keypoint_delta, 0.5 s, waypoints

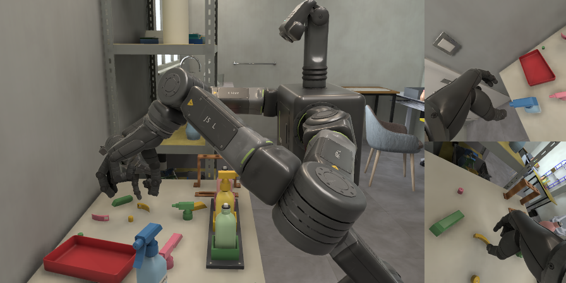R -236 502 1149, 4 100 -3, 55 0 83, 21, tips 15 22 124, 15 72 126, 6 44 74, -10 40 66, -22 39 60. L -155 273 646, 0 100 0, 100 0 -2, 68, tips 15 -5 124, 24 -88 125, 6 -89 125, -10 -40 66, -22 -39 59. Base. Camera 564, 0 26 97, 100 0 0

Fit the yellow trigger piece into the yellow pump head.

R499524501505501507496501493t500505500i500493499m500500500r500500500l501499500 L501499500504501499495500500t500500500i500500500m500500500r500500499l500500500 B500500500
